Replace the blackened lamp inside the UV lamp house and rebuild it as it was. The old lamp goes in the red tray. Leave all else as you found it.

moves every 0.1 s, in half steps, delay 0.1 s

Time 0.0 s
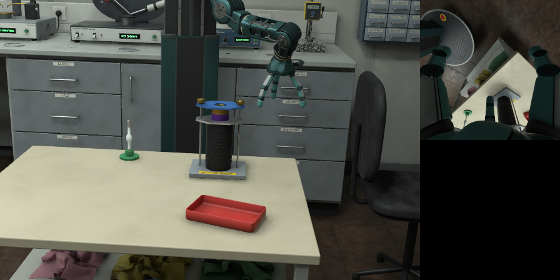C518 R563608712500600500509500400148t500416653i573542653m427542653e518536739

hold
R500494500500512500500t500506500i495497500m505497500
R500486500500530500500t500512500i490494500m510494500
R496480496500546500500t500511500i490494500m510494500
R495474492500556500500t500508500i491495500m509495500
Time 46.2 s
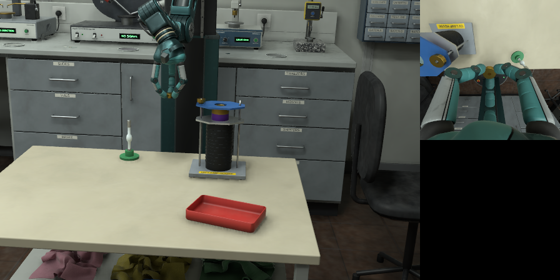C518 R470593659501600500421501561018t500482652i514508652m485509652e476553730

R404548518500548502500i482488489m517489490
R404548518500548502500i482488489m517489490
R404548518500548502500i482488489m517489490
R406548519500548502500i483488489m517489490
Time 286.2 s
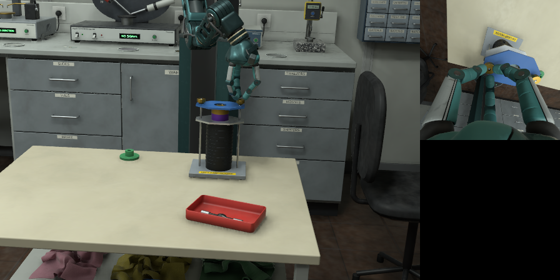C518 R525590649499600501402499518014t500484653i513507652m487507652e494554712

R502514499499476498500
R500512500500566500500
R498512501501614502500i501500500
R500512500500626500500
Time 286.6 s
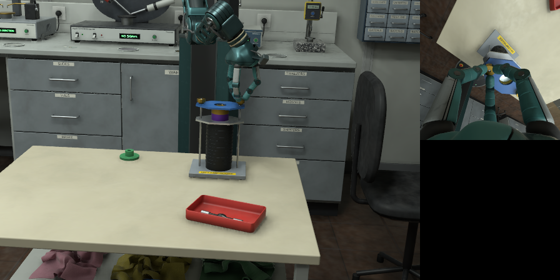C518 R526591648500600500400500495013t500485653i513507652m487508652e494552709

R500510500500628500500m500500501
R500506500498612501500
R500500500498528501500
R500492500498438501500
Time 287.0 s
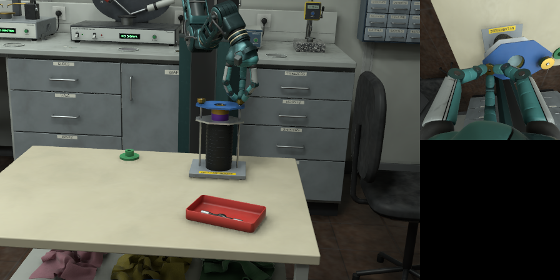C518 R526591649500600501430499572014t500485652i513508652m487507652e496559718

R499492498500390500500
R500496496499378498500
R500506496499376498500
R501514497499394498500
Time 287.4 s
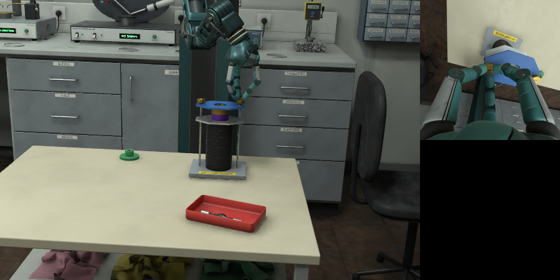C518 R526590649499600500402499517014t500484653i514508652m487508653e494554712

R502514499499476498500
R500514500500566500500
R500514500500614500500
R500514500500626500500
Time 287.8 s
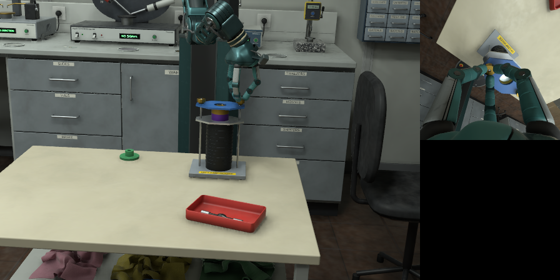C518 R526591648500600500400500495014t500485653i514508652m487508653e494552709

R500512500500628500500
R502508499500612500500
R502500499498528501500m499500500
R499492498498438501500
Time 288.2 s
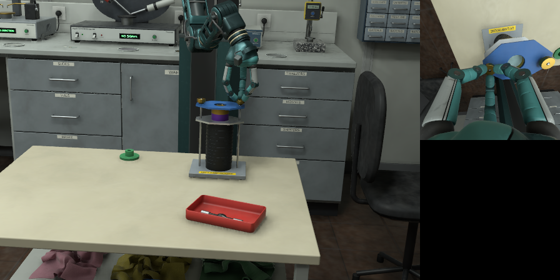C518 R526591649500600501430499572014t500485652i514508652m487508653e495559718

R498492497500390500500i499499500
R498496497499378498500
R499506498499376498500
R502514499499392498500
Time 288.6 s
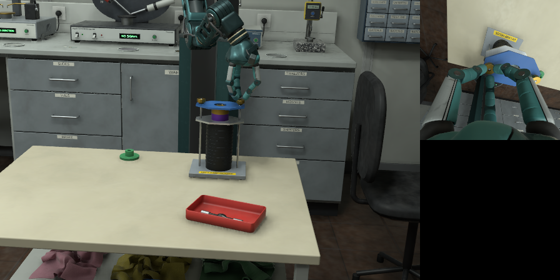C518 R525590648499600501402499518015t500484653i513508653m486508653e494554712

R502512499500476500500
R500512500500566500500m501500500
R498512501500616500500
R500512500500626500500
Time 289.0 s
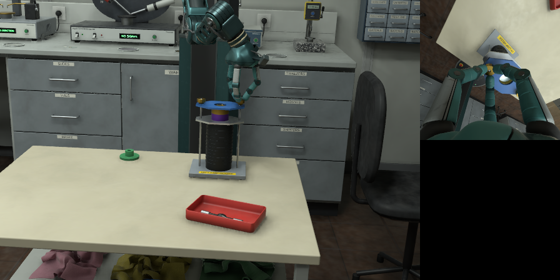C518 R526591648500600500400500495014t500485652i513508653m486508652e494552709

R500510500500626500500
R502508499498618501500
R502508499498578501500
R501508497497532499500
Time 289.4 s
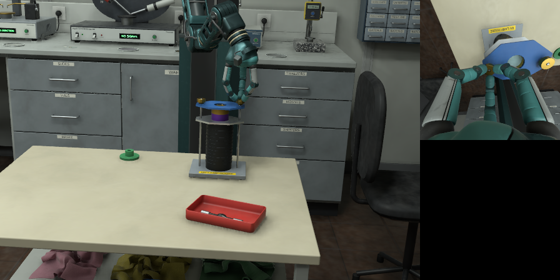C518 R526591649500600501431499573014t500485652i513508653m486508652e496559719

hold
R501508497498504501500
hold
Rm501499501
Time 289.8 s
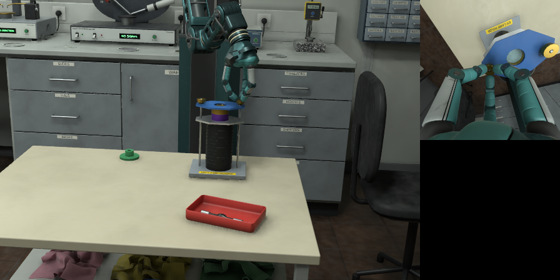C518 R526591649500600500442500582014t500485652i513508653m486508652e496560720

R499506498500492500500
R499498498500452500500
R499492498500408500500m501499500
R498492497500384500500
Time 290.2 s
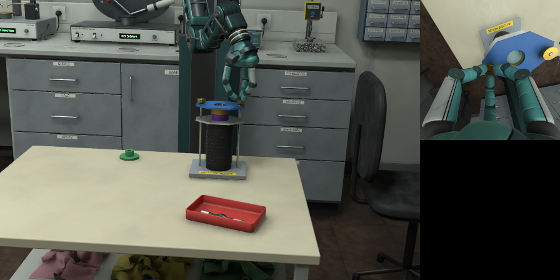C518 R526591649500600501432499573014t500484653i513508653m487507653e496559719

R499496498499376498500m500500499
R501506497499376498500
R502514499499394498500
R502512499499476498500
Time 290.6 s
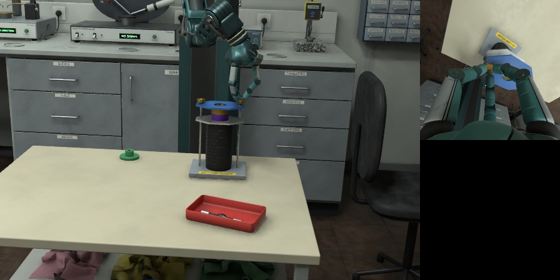C518 R525590649499600500400499495013t500484653i513508653m488507652e494552709

R500512500500566500500
R501512502500614500500m499500501
R501512502500626500500
R500510500500628500500
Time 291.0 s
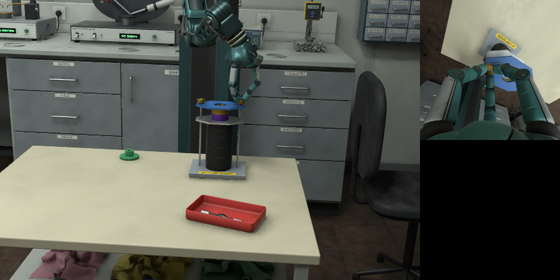C518 R525591648500600500401500517013t500485653i513508652m487507652e494554712

R502506499500612500500
R502498499498528501500t500500499
R502492499498438501500
R498492497499388498500
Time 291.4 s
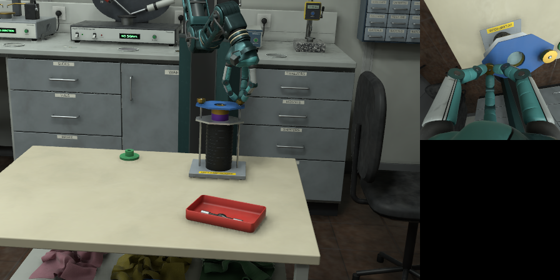C518 R526591649499600501430499571014t500484652i514508653m487508653e496559718

R498496497499378498500t500500501
R499506498499376498500t500500501
R502514499499394498500
R502512499499476498500
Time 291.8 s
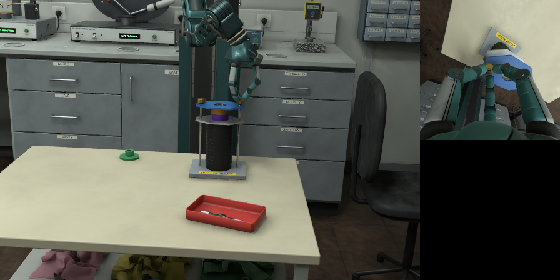C518 R525590649499600500400499495014t500484653i513508653m486508653e494552709

R500512500501566502500
R498512501501614502500
R498512501500626500500m501499499
R498510501500628500500t500498501
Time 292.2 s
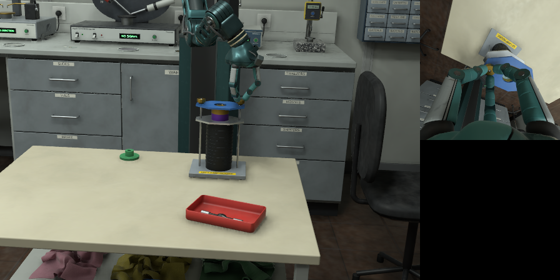C518 R526591648499600500401499516014t500486652i513508653m486508653e494554712

R500506500500612500500
R500498500498528501500
R500492500498438501500t500498501
R499492498500390500500
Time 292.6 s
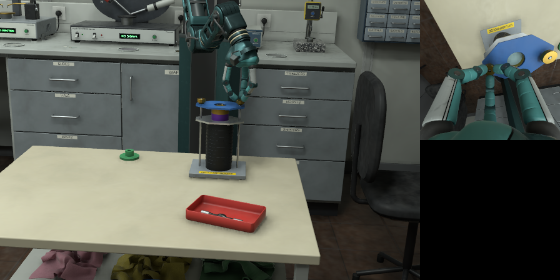C518 R526591649500600501430499571014t500485652i514508653m487508652e495559718

R501496497499378498500
R501506497499376498500t500501500
R501514497499392498500
R502512499499476498500
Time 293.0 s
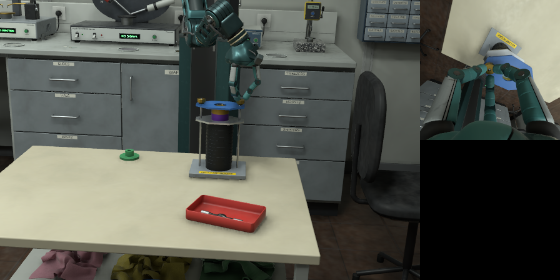C518 R525590649499600500400499495014t500484653i513508653m487508652e494552709

R498512501500566500500
R498512501501614502500
R500512500501626502500m500500501
R500510500500628500500
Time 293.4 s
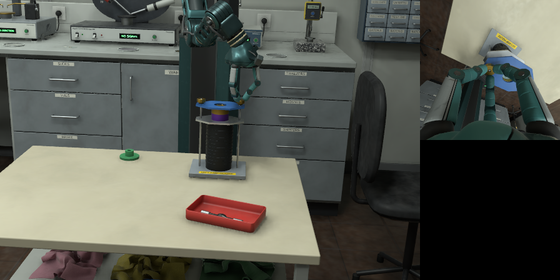C518 R526591648500600500401500516013t500485652i513508653m487508652e494554712

R500506500497612499500t500499500
R500500500498528501500
R500492500498438501500
R499492498500390500500
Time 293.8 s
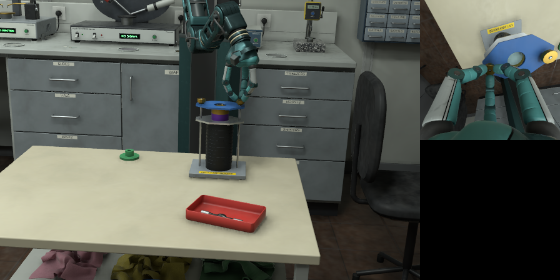C518 R526591649500600501430499571014t500485652i514508653m487507652e496559719

R498496497499378498500
R498506497499376498500
R501512497499394498500
R502512499500476500500
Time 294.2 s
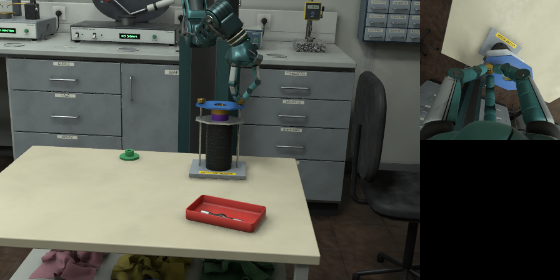C518 R525591648499600500400499495014t500484652i513508653m487508653e494552709

R500512500500566500500
R500512500500614500500
R500512500500626500500t500500501
R502510499500628500500
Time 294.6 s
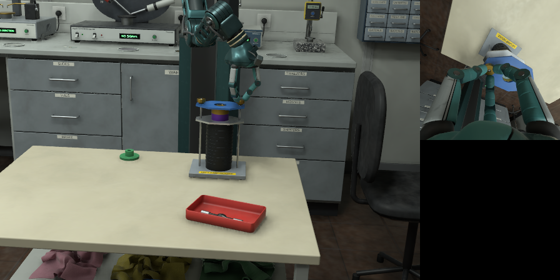C518 R525591648500600500401500517014t500485652i513508653m487508652e494554712

R502506499498610501500
R502498499498528501500
R500492500498438501500t500499501
R498492497500390500500
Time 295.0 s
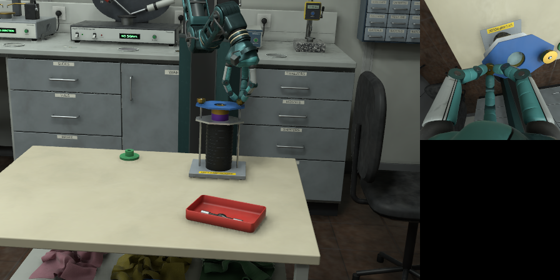C518 R526591649499600501429499571014t500485653i513508653m487508653e496559718

R498496497499378498500
R501506497499376498500t500500499
R502514499499392498500
R502512499499476498500
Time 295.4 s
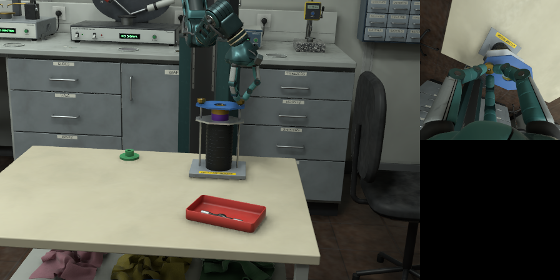C518 R525591648499600500400499495014t500484653i513508653m487508653e494552709

R500512500500566500500
R498512501500616500500
R501510502500626500500
R500508500500628500500
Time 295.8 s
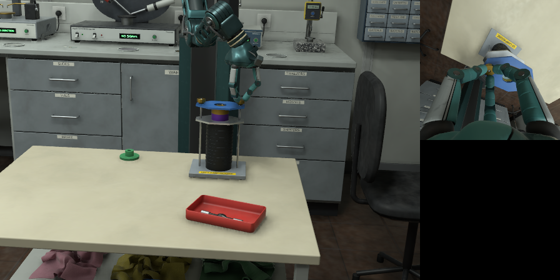C518 R525591648499600500401499517014t500485652i513507652m486508653e494554712

R502506499500618500500t500500501
R502506499497578499500
hold
Rm501500499
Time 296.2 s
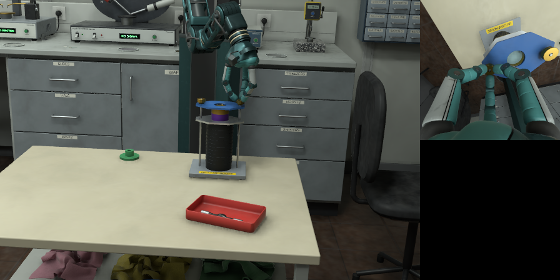C518 R526591649500600501440499580014t500485652i513508652m486508653e496560720

hold
R501506497500494500500
R499498498500454500500
R499492498500408500500
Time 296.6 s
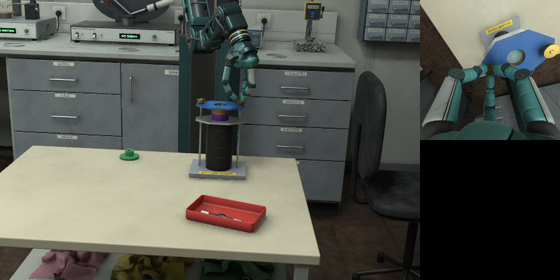C518 R526591649500600500440500580014t500485653i513508652m486508652e496560720

R499492498500382500500
R501496497500378500500m500500501
R501506497499378498500
R502514499499394498500
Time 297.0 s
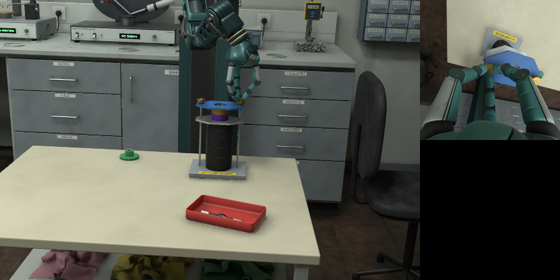C518 R525590649499600500402499517014t500484653i513508653m487508652e494554712

R502512499499476498500
R500512500502566499500
R498512501500614500500t500499500
R499512503500624500500
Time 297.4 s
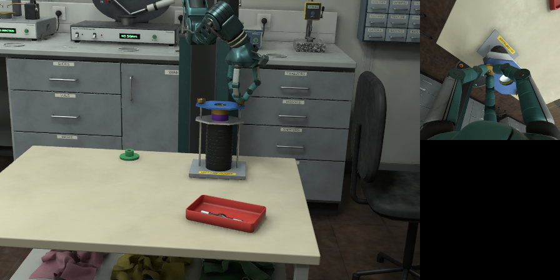C518 R526591648500600500400500496014t500485653i513508652m486508653e494552709

R501510502500626500500m501500500
R500506500500612500500
R502498499498528501500
R502492499498438501500
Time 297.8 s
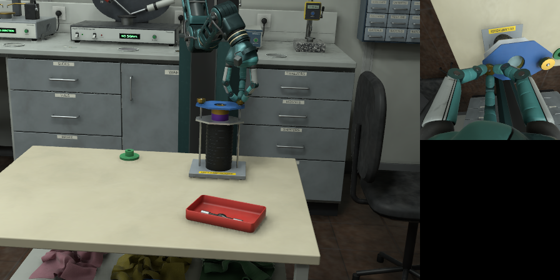C518 R525591649500600501430499572014t500485652i513508652m487508653e495559719

R499492498500390500500
R498496497499378498500
R501506497499376498500
R502514499499392498500
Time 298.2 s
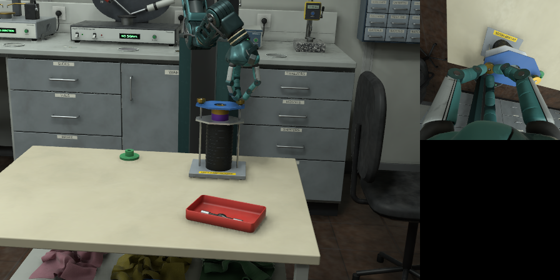C518 R525590649499600501402499518014t500484652i513508653m487507653e494554712

R502512499499476498500
R500514500500566500500
R500514500501616502500
R500512500500626500500
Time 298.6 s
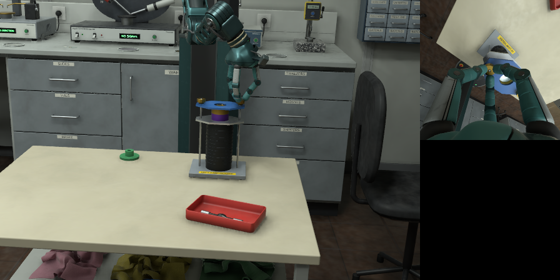C518 R526591648500600500400500495014t500485652i513508653m487508652e494552709

R500510500500626500500
R500508500500610500500
R500500500498528501500
R500492500498438501500
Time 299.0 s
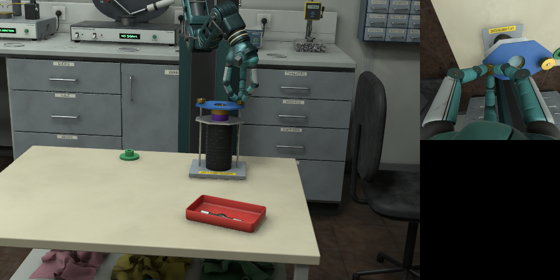C518 R526591649500600501430499571014t500485652i513508653m487508652e495559718

R499492498500390500500t500500501
R500496496499378498500
R500506496499378498500
R501514497499394498500
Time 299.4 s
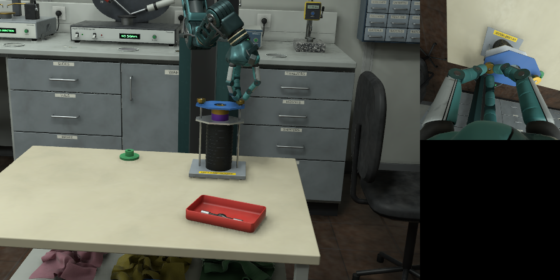C518 R526590649499600501401499517014t500485653i513508653m487507653e494554712

R500514500499476498500
R500514500500566500500t500499500
R500514500500614500500t500499499
R500514500500626500500m499500501
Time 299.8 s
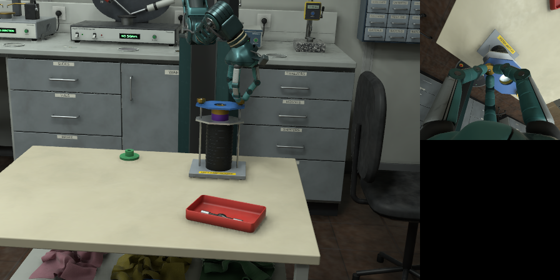C518 R525591648500600500400500495013t500485653i513508653m487507652e494552709

R502512499500626500500
R502506499498610501500
R501500497497528499500i498499499
R501492497497438499500t500504499i493496497m505497498
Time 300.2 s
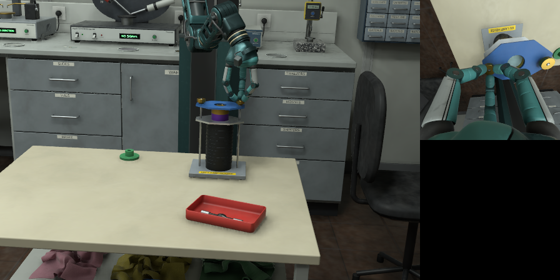C518 R525591649500600501430499571013t500484652i513508653m488507652e495559718

R498492497498390501500t500505498i492495496m506496497
R501494497499380498500t500500501i501501501m498501501
R501506497499378498500i505503502
R501514497499392498500i505503502
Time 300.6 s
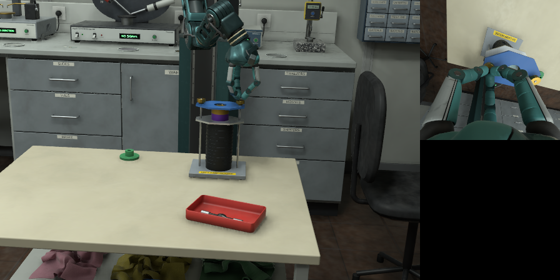C518 R525590649499600501402499518005t500487651i508505650m491505651e494554712

R502514499500476500500m498501501
R500516500500566500500i502501501m498501501
R500516500500614500500i503502501m498501501
R500516500500626500500i503502502m497502502
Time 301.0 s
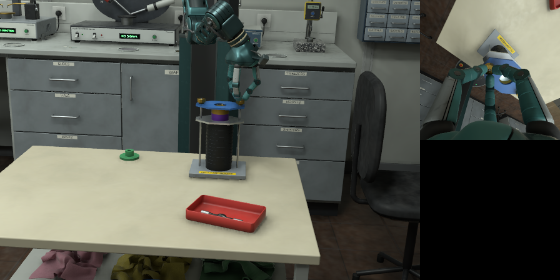C518 R526591648500600500400500495011t500485653i511506651m488507651e494552709

R500514500500628500500i504502502
R502510499500612500500
R502502499499528498500t500499500i505503503
R500496500497438499500m496502503
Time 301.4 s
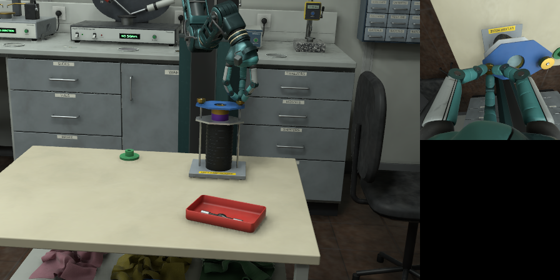C518 R526591649500600501430499572011t500485653i511507651m488507651e496559718

R498494497498390501500m498501501
R500498496500378500500m501500500
R500506496499376498500i499499499m502499499
R499514498499394498500i498499499
